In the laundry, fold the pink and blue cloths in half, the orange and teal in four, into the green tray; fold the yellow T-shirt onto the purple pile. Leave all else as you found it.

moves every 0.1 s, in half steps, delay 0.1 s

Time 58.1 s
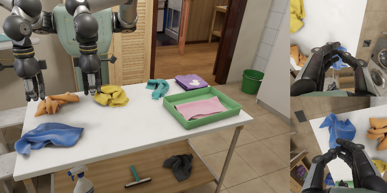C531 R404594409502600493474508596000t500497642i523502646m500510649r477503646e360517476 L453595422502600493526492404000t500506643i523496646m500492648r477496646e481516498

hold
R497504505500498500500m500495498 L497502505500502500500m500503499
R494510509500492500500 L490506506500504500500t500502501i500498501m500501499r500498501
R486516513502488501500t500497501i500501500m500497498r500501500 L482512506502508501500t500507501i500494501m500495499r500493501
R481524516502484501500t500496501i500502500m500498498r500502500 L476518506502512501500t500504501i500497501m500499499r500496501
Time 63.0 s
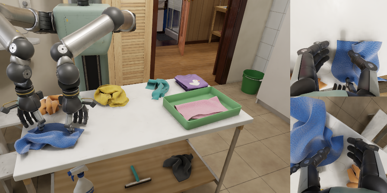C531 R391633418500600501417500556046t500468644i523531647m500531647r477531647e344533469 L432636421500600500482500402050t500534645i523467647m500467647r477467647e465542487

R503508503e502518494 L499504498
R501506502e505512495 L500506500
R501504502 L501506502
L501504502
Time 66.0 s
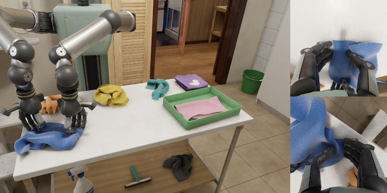C531 R392636418500600500417500556021t500481643i523520646m500520646r477521645e343537468 L431637419500600500481500402036t500528645i523475646m500475646r477475647e462544487

Rr500499500 Lt500496499i500502499m500502499r500502499
Rt500498502i500500501r500500501 Lt500490498i500506499m500505499r500505499
Rt500497502 Lt500486496i500507498m500507498r500507498
Rt500498501 Li500506499m500506499r500506499
Ri500499500r500499500 Lt500491497i500506498m500506499r500506499
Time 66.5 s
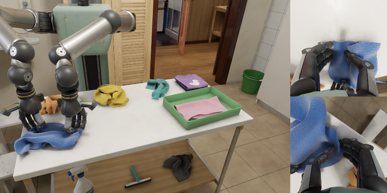C531 R391635418500600501417500556018t500483643i523518646m500519646r477519646e343537468 L431637419500600500481500402025t500521643i523479646m500478646r477479646e462544487

Rt500499501m500499501 Lt500494499i500505499m500505500r500505500
Rt500503499i500497499m500497500r500497499 Lm500504500r500504500
Rt500507498i500495499m500495499r500495499 Lt500496500i500503500m500504500r500503500
Rt500509497i500494498m500494498r500494499 Lt500496500i500503500m500504500r500504500
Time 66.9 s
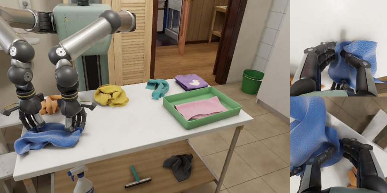C531 R391635418500600501417500556017t500483643i523518646m500518646r477519646e343536468 L431637419500600500481500402012t500513641i523484645m500483645r477484645e462544487

Rr500495499 Li500504500
Rt500507498i500496499m500495499r500496499 Lt500496499i500504500m500504499r500504499
Ri500497500 Lt500496499i500504500m500504499
Rt500506498i500497500r500497500 Lt500496499r500503499
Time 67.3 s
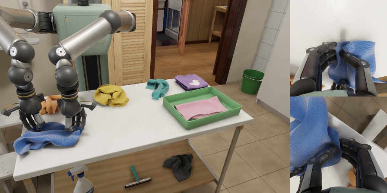C531 R392636418500600501417500556008t500489642i523512644m500514645r477512645e343537468 L431637419500600500481500402004t500509641i523489645m500487645r477489645e462544487

Rm500495499 Lt500496499m500504499r500503500
Rt500506498i500497500 Li500502500
Rr500498500 Lt500495499m500505499r500503500
Rt500507498m500495499 Li500502499
Ri500497499r500498500 Li500502499r500503499
Rm500495499 Lt500494498i500503500m500506499r500504499
Rt500508497i500497499r500497499 Li500502500
Ri500497499m500495498 Li500502500m500507498
Lt500493497i500502499r500504499
Rt500508497i500497499m500495498
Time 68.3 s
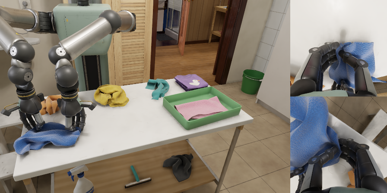C531 R392635418500600501417500556005t500490643i523509645m500512646r477508645e343536468 L431637419500600500481500402003t500508642i523494644m500488646r477492645e462544487

Lm500507498
hold
R499496502 L503496503
R499490502499504502500 L503490505500498500500
R499482502498506501500t500508497m500495499 L503480505500494500500
R502472501498508499500 L503472505500494500500
R502466501500508500500i500496499m500494498 L502466507500494500500
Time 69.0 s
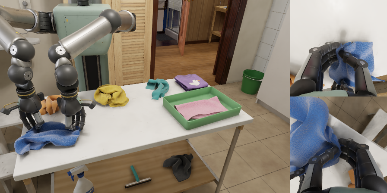C531 R392634418500600500418500558004t500490643i523509645m500512646r477508644e343536469 L431635419500600500483500401003t500508642i523494644m500488647r477492645e462543487

R504464501500508500500t500508497r500498500 L502464507500492500500i500501500
R506462500500508500500 L502462507498492499500
R504460499500510500500t500509496 L504460507498492499500t500493497
R510458501498512499500m500493498 L508458510498490499500r500503499
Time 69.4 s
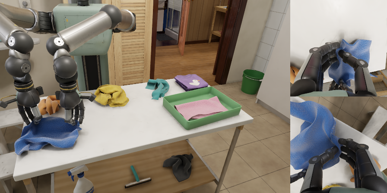C531 R392626418500600500422500563004t500490643i523508645m500512646r477507645e343532470 L432628419500600500489500401003t500508642i523495644m500488647r477493645e463539488

R514454502496514499500i500496499 L511454511498488499500
R520448501494516498500 L517450513496488501500i500501500m500508497
R524448502494516498500e516474508 L523448514494488500500t500493497
R526446503496516499500r500498499e526464513 L527446515496488499500
